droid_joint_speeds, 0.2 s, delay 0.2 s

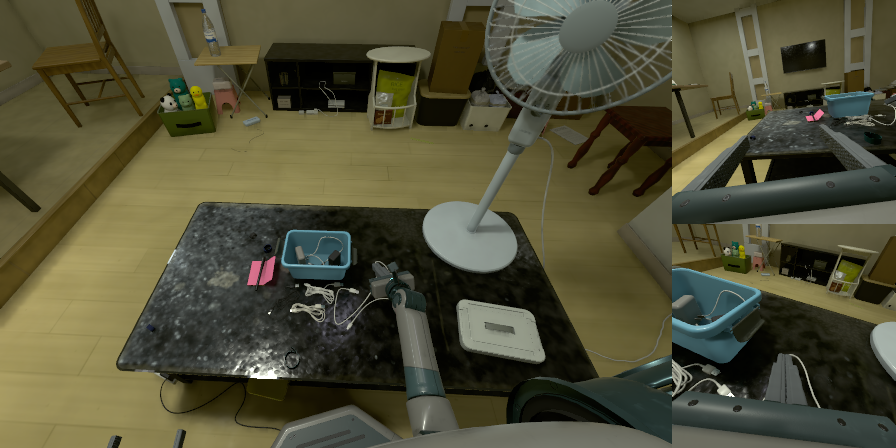R joints -2 -6 16 88 19 -32 150, 618 -287 59, 82 0 -57, 0 -100 0, 0. L joints -42 -2 30 95 -45 51 -128, 274 366 140, 98 -16 -7, -16 -99 1, 128. Torso joints 615. Base. Head -14 49. Camera 127 -19 908, 64 -16 -75, -24 -97 0

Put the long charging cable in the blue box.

[-0.03, -0.04, 0.01, 0.57, -0.07, -0.49, 0.10, 1.00, 0.01, 0.00, 0.00, -0.02, 0.00, 0.01, -0.01, 0.00, 0.004, 0.000, 0.000, 0.00, 0.00, 0.00]
